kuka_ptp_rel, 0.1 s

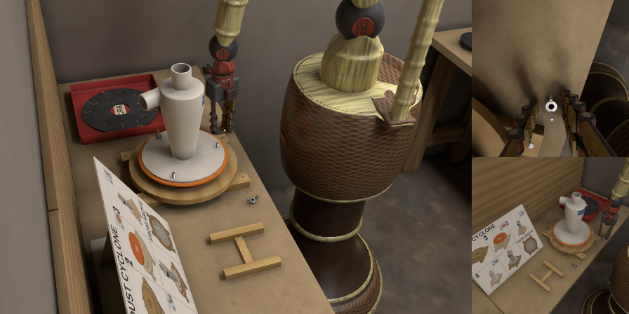R joints 18 9 53 110 -1 8 -131, 369 -108 21, 0 0 -100, -91 -41 0, 34. Torso joints 264. Camera 672 1126 992, -21 -73 -65, -97 24 5

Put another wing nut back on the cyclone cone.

GRIP(0.3)
